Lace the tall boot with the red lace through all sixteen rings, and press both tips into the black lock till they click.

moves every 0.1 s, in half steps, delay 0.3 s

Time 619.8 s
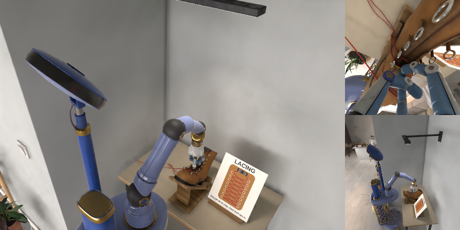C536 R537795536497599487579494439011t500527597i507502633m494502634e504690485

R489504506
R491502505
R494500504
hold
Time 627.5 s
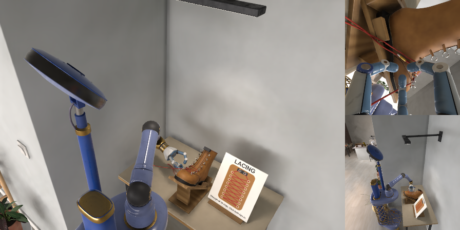C536 R522808550569526433520403484020t500484636i517509633m484509632e476732538

Rt500510495
Rt500510494
Rt500509494
Rt500509493
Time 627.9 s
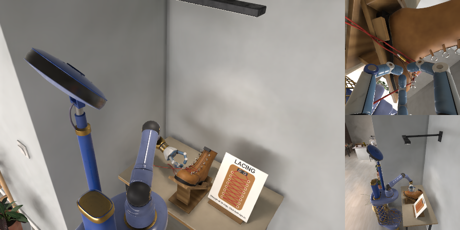C536 R522808550569526433520403484012t500495630i517509633m484509632e476732538

Rt500509493
Rt500508493
Rt500508492
R503500497t500508492
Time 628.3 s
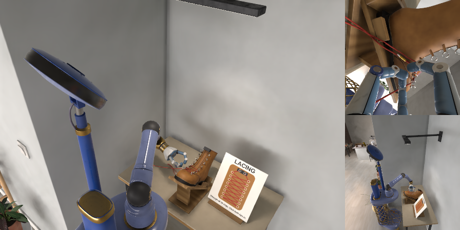C536 R522808550569526433520403484014t500507622i517509633m484509632e476732538

R515508491t500507492e497502501
R525516483t500507491e492504503
R526516481t500506492e497502501
R521512483t500506492
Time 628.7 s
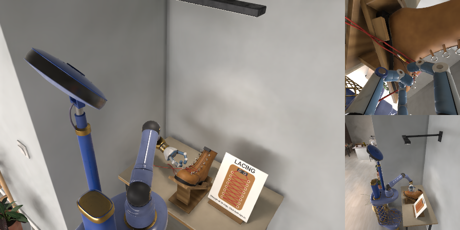C536 R523808549569525433520403484020t500516612i517509633m484509632e476732538

R511506490t500506493
Rt500505493
Rt500503496
hold
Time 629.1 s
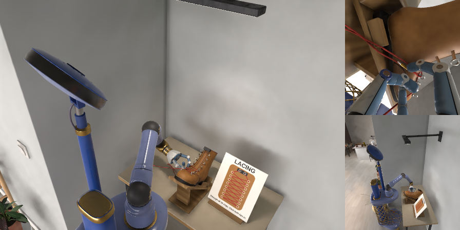C536 R527811546569525432520403484025t500524603i517509633m484509632e476732538

Rt500501501
R503500499t500501502
Rt500501501
R503500497t500500498
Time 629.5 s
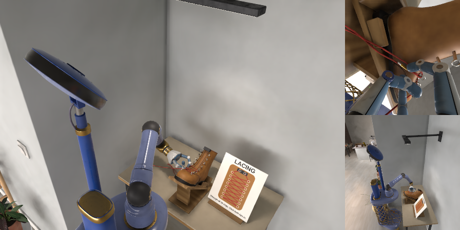C536 R527811546569526433520403484027t500527599i517509633m484509632e476732538

Rt500499499
R502500496t500499499
R503500497t500499499
R503500497t500500499
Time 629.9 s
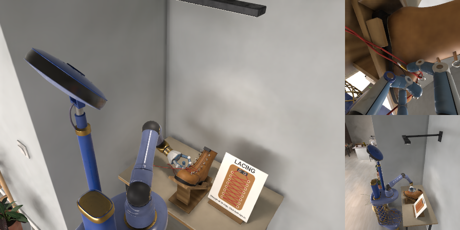C536 R528811545569526433520403484027t500527599i517509633m484509632e477732538

hold
R502502496t500501501
hold
R503500497t500501502
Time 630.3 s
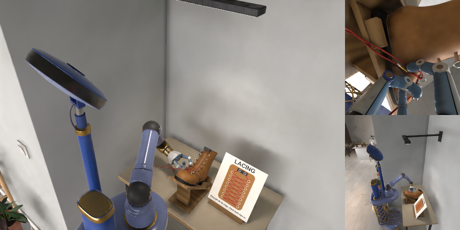C536 R528811545569525433520403484027t500527598i517509633m484509632e477732537

Rt500500501
R503500497t500499499
Rt500499499
R503500497t500499499
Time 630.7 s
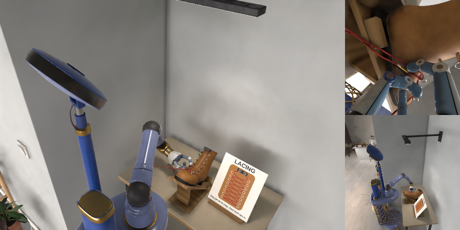C536 R529812544569526433520403484028t500528600i517509633m484509632e477732537

Rt500500499
R504502495
hold
R500500500t500500501
hold
Rt500501502
hold
